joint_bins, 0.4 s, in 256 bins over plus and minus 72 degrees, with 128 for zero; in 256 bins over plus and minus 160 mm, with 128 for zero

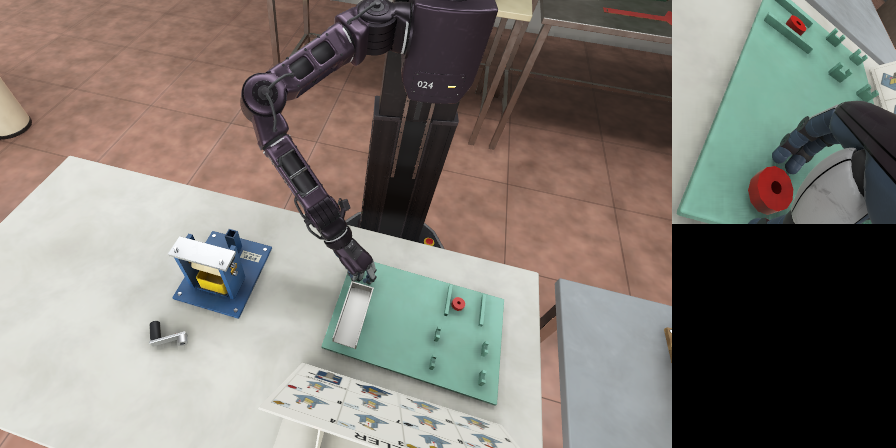R joints 77 49 -118 93 97 -18 -26, 473 -151 27, -1 0 -100, 50 86 0, 43, tips 13 12 105, 20 67 105, 5 67 105, -8 34 55, -18 33 50. Torso joints 757. Base. Camera 960 -182 860, -60 -3 -80, -9 100 3

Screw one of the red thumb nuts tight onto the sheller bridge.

128 128 128 128 128 128 128 82 128 132 128 128 121 128 128 121 129 128 128 129 128 128 129 128 128 128 128
